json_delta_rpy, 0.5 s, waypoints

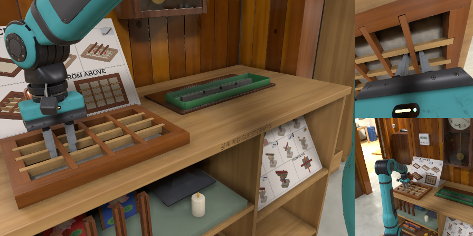R 442 434 24, 0 0 -100, -35 94 0, 28. Camera -112 325 307, 89 -23 -39, -26 -96 -4

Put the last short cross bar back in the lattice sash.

{"arm": {"position": {"x": 0.1, "y": 0.1, "z": 24.4}}}
